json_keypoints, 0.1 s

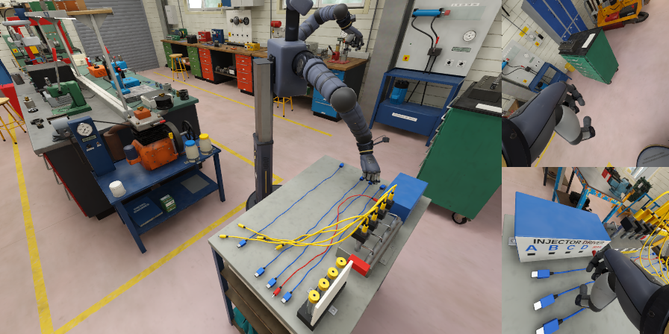R 291 -581 66, 10 -2 -99, -14 -99 1, 16, tips 17 25 106, 17 69 107, 6 43 75, -10 40 66, -22 39 60. L 411 -21 546, 0 0 -100, -100 0 0, 13, tips 17 -27 106, 17 -67 107, 6 -43 74, -10 -40 66, -21 -39 60. Base. Camera -421 -1331 807, 13 80 -59, 98 -19 -4
{"right": {"points": [279.5, -578.6, 185.5, 294.0, -563.3, 66.0, 288.9, -599.0, 66.3], "thumb": [17.1, 25.2, 106.1], "index": [17.2, 69.1, 107.5], "middle": [6.0, 43.3, 74.8], "ring": [-10.1, 40.1, 65.9], "little": [-21.6, 38.6, 59.9]}, "left": {"points": [410.7, -21.4, 665.6, 394.1, -21.5, 545.6, 427.2, -21.4, 545.6], "thumb": [17.4, -27.0, 106.3], "index": [17.4, -66.9, 107.3], "middle": [6.1, -43.3, 74.4], "ring": [-9.9, -40.1, 66.2], "little": [-20.9, -39.0, 59.9]}, "base": [0.0, 0.0, 0.000]}

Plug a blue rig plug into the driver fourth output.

{"right": {"points": [294.0, -561.2, 186.3, 304.1, -542.8, 66.8, 308.4, -578.3, 67.1], "thumb": [17.1, 24.9, 106.9], "index": [17.2, 68.8, 107.4], "middle": [6.0, 42.9, 75.3], "ring": [-10.1, 40.1, 65.8], "little": [-21.3, 38.6, 60.0]}, "left": {"points": [410.9, -21.5, 665.6, 394.2, -21.6, 545.6, 427.4, -21.5, 545.6], "thumb": [17.4, -26.8, 106.4], "index": [17.3, -67.0, 107.3], "middle": [6.0, -43.4, 74.5], "ring": [-10.0, -40.1, 66.2], "little": [-21.4, -39.0, 60.3]}}
